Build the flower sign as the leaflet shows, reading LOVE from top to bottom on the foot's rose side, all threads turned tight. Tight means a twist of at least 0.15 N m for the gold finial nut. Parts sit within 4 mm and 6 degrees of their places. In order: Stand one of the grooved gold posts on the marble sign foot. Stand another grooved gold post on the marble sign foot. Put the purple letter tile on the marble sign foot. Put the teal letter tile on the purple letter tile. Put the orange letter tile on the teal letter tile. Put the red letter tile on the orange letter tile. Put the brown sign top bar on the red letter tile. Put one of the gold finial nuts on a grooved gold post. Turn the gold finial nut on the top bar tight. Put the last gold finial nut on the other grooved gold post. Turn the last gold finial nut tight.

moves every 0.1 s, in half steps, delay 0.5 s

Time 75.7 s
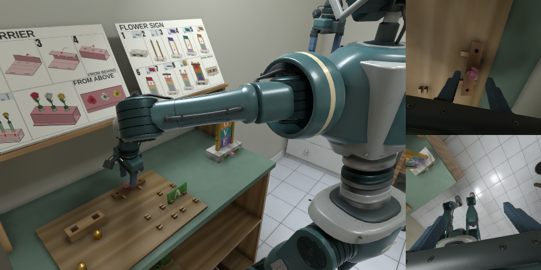C528 R612545493499600501589500545110e685504481 L435644431483597516428477565048e470552364

L502500501
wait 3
L502512501498498499500
L502524501496498495500
L501536503492500493500
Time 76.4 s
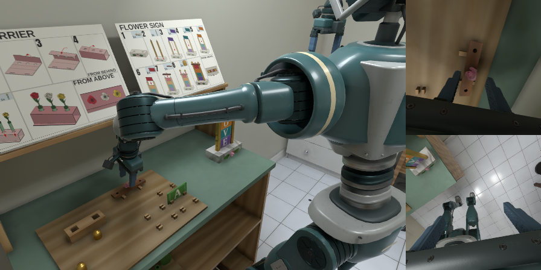C528 R612545493499600501589500545110e685504481 L434645432483597516428476565048e470552365

L499540502491500492500
L500536500489500491500
L500528500492500491500
L500514500
hold
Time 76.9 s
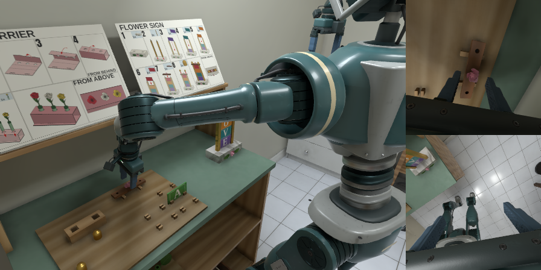C528 R612545493499600501589500545110e685504481 L435647432484598515427478565048e470553367

hold
L500500500500500500460
L499500502500500500460
L499500502500500500460
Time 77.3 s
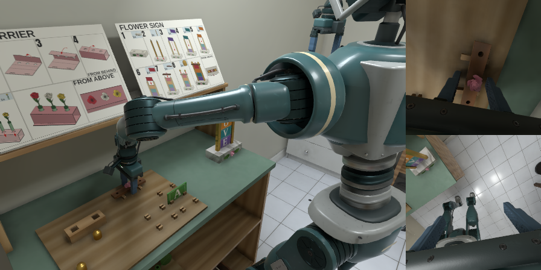C528 R612545493499600501589500545110e685504481 L435655433491599508426488566048e470557374

L500500500500500500465
hold
hold
hold
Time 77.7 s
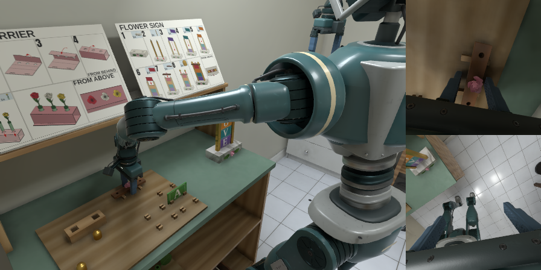C528 R612545493499600501589500545110e685504481 L435655432491599508426488566039e470558375

hold
L500482500503500506500
L502462501509500512500
L503448502514500512500
L512446507511500509500
L536448523
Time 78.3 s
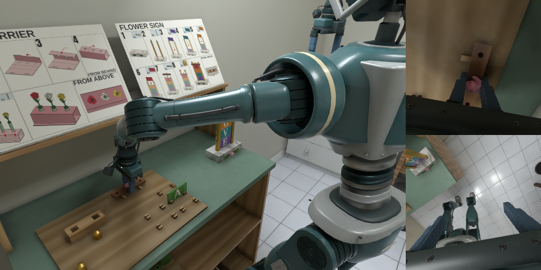C528 R612545493499600501589500545110e685504481 L435655433491599508426488566025e470558375

L562452537498500499500
L581450548495500497500
L587448549496500495500e496486523
L590446551496500495500e496482528
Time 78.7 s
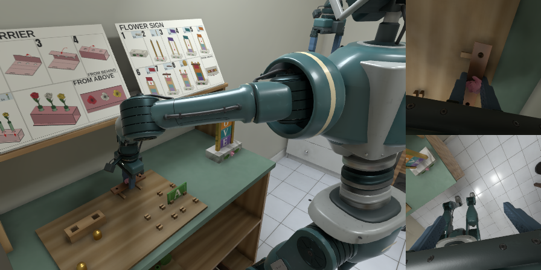C528 R612545493499600501589500545110e685504481 L435648433485598513427480565025e470554368

L589448550496500495500e496484535
L589448550496500495500
L589448553497502494500
L590448551497502494500
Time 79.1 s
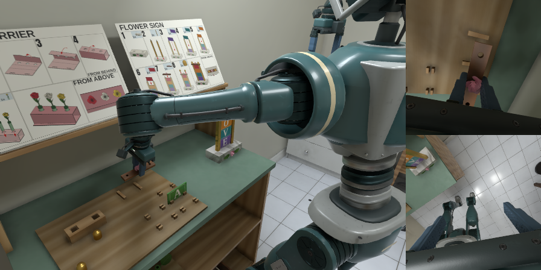C528 R612545493499600501589500545110e685504481 L446638439484598514427479565025e470551366

L590446551496500495500
L589446550496500495500
Re500500500 L588446552496500495500e511478570
L590448551497500494500e515476575
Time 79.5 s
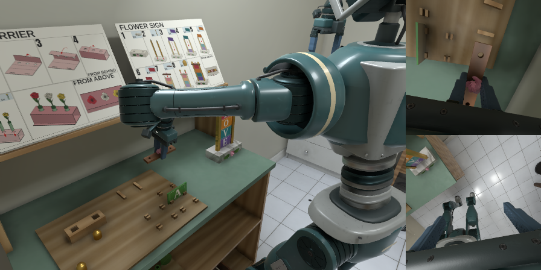C528 R612545493499600501589500545110e685504481 L465627449487598511427483566025e469548373

L590446551497502494500
L590446551496502495500
L589446550496500495500
L589448553496500495500
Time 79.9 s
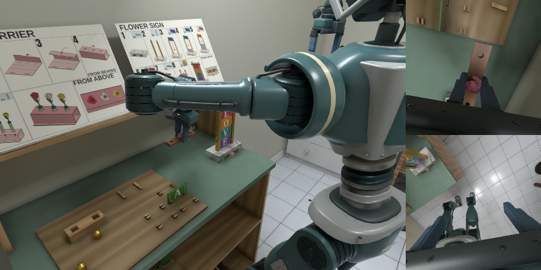C528 R612545493499600501589500545110e685504481 L481617458490599509426487566025e470545385

L587450557497500494500
L581458569497500494500
L567468580496500495500e560482585
L555480589496502495500
